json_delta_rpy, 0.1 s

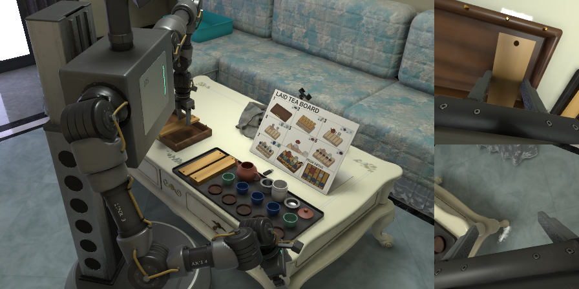R 559 -189 547, 47 14 -87, 13 -99 -9, 110. L 21 629 538, 0 0 -100, 81 -59 0, 53. Base. Camera 522 -1008 1505, -17 82 -54, 98 21 0

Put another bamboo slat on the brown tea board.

{"left": {"position": {"x": -16.0, "y": 17.7, "z": 0.4}, "grip": 0.41}}
